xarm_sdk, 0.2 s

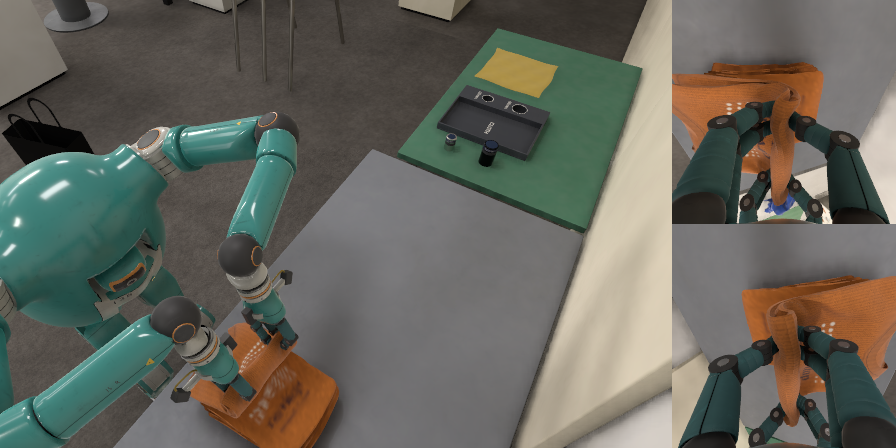R 567 -80 180, 31 3 -95, -95 6 -31, 2, tips 0 -9 143, 12 10 145, -12 11 145. L 570 35 180, 31 -9 -95, 95 -5 32, 2, tips 0 8 142, 12 -11 145, -12 -11 145. Base. Camera 852 -209 1000, -33 53 -78, 85 53 0
right.set_servo_cartesian([566.7, -80.1, 179.9, -161.8, 2.4, -92.8])
right.set_gripper_position(14)
right.move_thumb(0.0, -8.9, 142.7)
right.move_index(11.5, 9.8, 145.3)
right.move_middle(-11.5, 10.7, 145.0)
left.set_servo_cartesian([569.9, 35.1, 180.3, 161.6, 3.9, 86.0])
left.set_gripper_position(15)
left.move_thumb(0.0, 8.4, 142.3)
left.move_index(11.5, -11.0, 144.8)
left.move_middle(-11.5, -11.0, 144.7)
base.move(0.0, 0.0, 0.0)

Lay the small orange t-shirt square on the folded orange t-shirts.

right.set_servo_cartesian([580.4, -81.7, 167.6, -164.2, 2.5, -93.4])
right.set_gripper_position(0)
right.move_thumb(0.0, 11.5, 131.0)
right.move_index(11.5, -7.0, 137.7)
right.move_middle(-11.5, -5.6, 137.5)
left.set_servo_cartesian([584.2, 32.6, 167.1, 164.5, 4.1, 85.7])
left.set_gripper_position(0)
left.move_thumb(0.0, -10.6, 131.5)
left.move_index(11.5, 5.6, 137.2)
left.move_middle(-11.5, 5.4, 137.2)
